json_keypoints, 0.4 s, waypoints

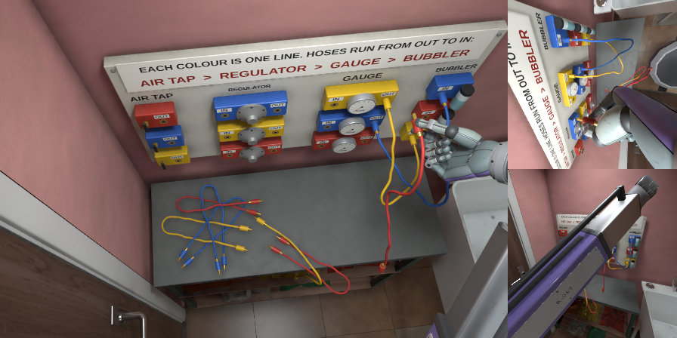R 618 -239 600, 75 66 -4, 5 -12 -99, 0, tips 19 41 122, 15 65 123, 7 32 70, -8 29 65, -17 31 56. Base. Camera 327 128 1277, 38 -9 -92, -24 -97 0
{"arm": {"points": [527.2, -317.3, 604.8, 617.2, -237.5, 609.4, 618.1, -239.9, 589.6], "thumb": [18.8, 40.7, 121.8], "index": [15.3, 65.1, 122.6], "middle": [6.6, 32.5, 69.9], "ring": [-7.8, 28.6, 64.6], "little": [-16.6, 31.1, 56.4]}, "base": [0.0, 0.0, 0.000]}

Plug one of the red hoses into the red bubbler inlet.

{"arm": {"points": [496.3, -392.5, 589.7, 591.3, -319.7, 603.1, 592.7, -320.7, 582.6], "thumb": [20.3, 52.7, 116.9], "index": [17.3, 52.5, 119.6], "middle": [6.6, 32.5, 69.8], "ring": [-8.0, 28.5, 63.7], "little": [-16.0, 31.2, 57.5]}}
